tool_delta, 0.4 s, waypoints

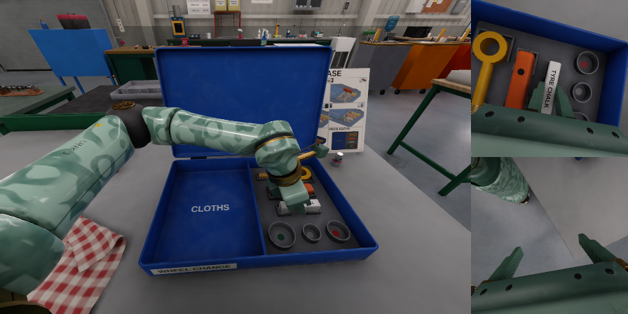R 402 253 -1, 1 100 1, 25 -1 97, 110. L 160 362 261, 44 90 4, 7 1 -100, 22. Base. Head 25 39. Camera 401, 0 62 78, 100 0 0

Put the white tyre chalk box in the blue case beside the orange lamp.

R500500500 L499501503500500500510 B500500500 E499500
